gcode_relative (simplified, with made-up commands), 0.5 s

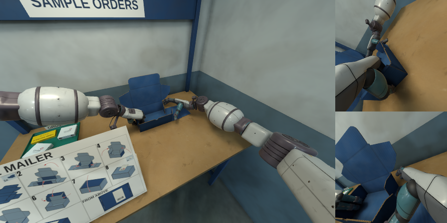R 856 37 40, -40 79 -46, 89 45 0, 119, tips 22 -44 130, 30 160 130, 5 160 131. L 738 235 26, 31 15 -94, -45 89 0, 3, tips 22 -49 152, 30 -72 154, 6 -72 152. Base. Head 3 40. Camera 225 4 568, 77 4 -64, 5 -100 0

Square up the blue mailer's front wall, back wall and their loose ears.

T1 G91 G1 X-7.1 Y14.5 Z-0.3
T2 G91 G1 X0.0 Y0.0 Z0.0 A0.0 B0.0 C0.0 S0.0
